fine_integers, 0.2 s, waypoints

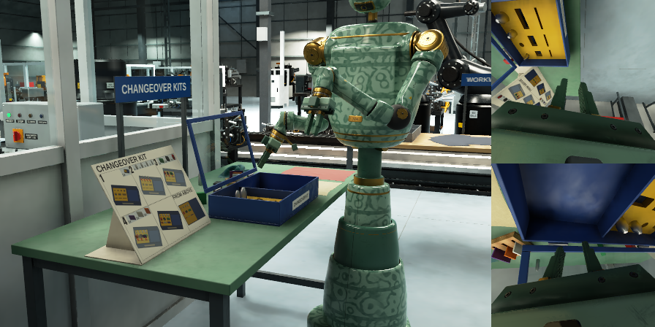R 317 -333 139, 35 -39 -85, 76 65 2, 34. L 444 -16 308, 46 -1 -89, 3 100 1, 23. Base. Camera 1948 898 504, -77 -62 -17, -63 78 -1
31694,-33343,13898,11105,23790,-2907,3441,44405,-1563,30761,436,26657,31,2283,0,0,0

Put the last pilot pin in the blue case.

27534,-34415,13563,10985,23366,-3238,3441,44408,-1573,30763,387,26621,-40,2283,-3,-20,6
